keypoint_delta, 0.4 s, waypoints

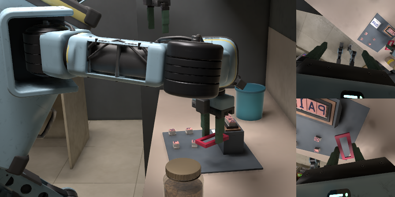R 154 420 925, 1 100 0, 57 0 -82, 40. L 26 174 1286, 0 100 0, 37 0 -93, 110. Base. Camera 509, -1 32 95, 100 4 0

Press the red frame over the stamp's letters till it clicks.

R534462551485499473510499526 L500501500 B500500500
